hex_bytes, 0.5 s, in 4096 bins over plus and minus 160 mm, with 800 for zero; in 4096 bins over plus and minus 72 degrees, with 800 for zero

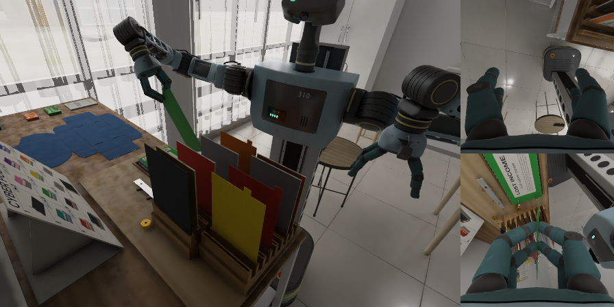R -209 286 763, 47 82 -32, 77 -21 60, 0, tips 19 -5 130, 19 6 130, -19 6 130, -19 -5 130. L 383 342 446, 0 100 0, -85 0 53, 112, tips 19 66 131, 19 -66 131, -19 -66 131, -19 66 131. Base. Camera 576, 3 55 84, 100 -5 0

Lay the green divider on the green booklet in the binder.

97F76F90C6F47039BEFFF800800800800800800800800800800800800800800800800800800000800800800800800800800800800800800800800800800
